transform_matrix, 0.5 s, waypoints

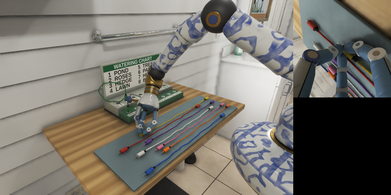R 455 318 32, -38 56 -74, -7 -81 -58, 6, tips 0 -7 147, 12 6 147, -12 6 147. Base. Camera -53 631 446, 76 -50 -42, -56 -83 -1
matrix: 0.924 -0.067 -0.377 0.455 0.170 -0.812 0.559 0.318 -0.344 -0.580 -0.738 0.032; gripper: 0.006; thumb: 0.000 -0.007 0.147; index: 0.012 0.006 0.147; middle: -0.012 0.006 0.147
base: 0.000 0.000 0.000

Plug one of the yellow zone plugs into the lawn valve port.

matrix: 0.979 0.081 -0.189 0.461 0.180 -0.782 0.597 0.319 -0.099 -0.618 -0.780 0.033; gripper: 0.000; thumb: 0.000 -0.004 0.145; index: 0.005 0.003 0.144; middle: -0.006 0.003 0.144
